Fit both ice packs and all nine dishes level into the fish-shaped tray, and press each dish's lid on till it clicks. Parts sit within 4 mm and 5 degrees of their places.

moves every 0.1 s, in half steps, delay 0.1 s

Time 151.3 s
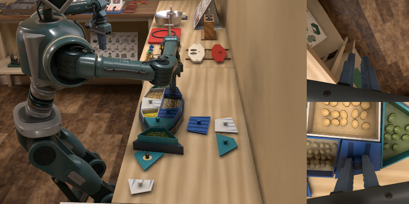C527 R511695666501600500482500598025e499641591 L430668736500600501431499572012e363626765

hold
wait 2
R500478500
R500456498500502500500
R511446488502510500500
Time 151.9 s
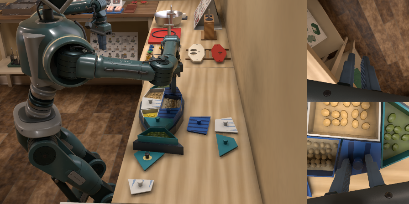C527 R511692666500600500482500598027e499639591 L430668736500600501431499572012e363626765

R524456471500524502500
R547482446500546500500
R567508422500564500500
R579524408500574500500
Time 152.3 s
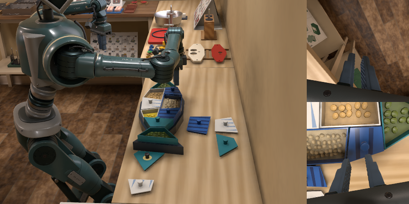C527 R519685657500600500507500600027e500637582 L430668736500600501431499572012e363626765

R584526406500578500500
R586524404500580500500
R584524404500580500500
R584526404500580500500
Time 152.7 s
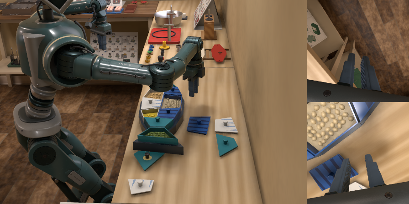C527 R537691637500600500561500579027e499638571 L430668736500600501431499572012e363626765

R582526405500580500500
R578524410500576500500
R572520419498568500500
R555516438498552500500
